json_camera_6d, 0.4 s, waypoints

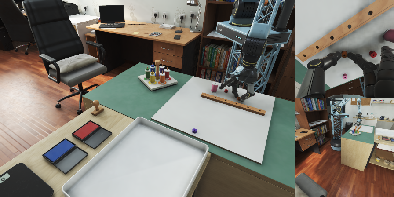R 499 -14 1037, 2 83 56, -38 -51 77, 16, tips 0 -22 175, 30 111 168, 0 18 178, -30 114 166. Base. Camera 1390, -2 -83 -56
{"arm": {"position": [0.499, -0.014, 1.037], "rotation": [-0.925, 0.225, -0.306, -0.380, -0.511, 0.771], "gripper": 0.016, "thumb": [0.000, -0.022, 0.175], "index": [0.030, 0.111, 0.168], "middle": [0.000, 0.018, 0.178], "ring": [-0.030, 0.114, 0.166]}, "base": [0.000, 0.000, 0.000]}

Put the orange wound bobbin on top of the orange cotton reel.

{"arm": {"position": [0.478, -0.085, 1.001], "rotation": [-0.919, 0.234, -0.318, -0.395, -0.507, 0.766], "gripper": 0.001, "thumb": [0.000, -0.019, 0.175], "index": [0.030, 0.110, 0.167], "middle": [0.000, 0.015, 0.177], "ring": [-0.030, 0.117, 0.164]}, "base": [0.000, 0.000, 0.001]}
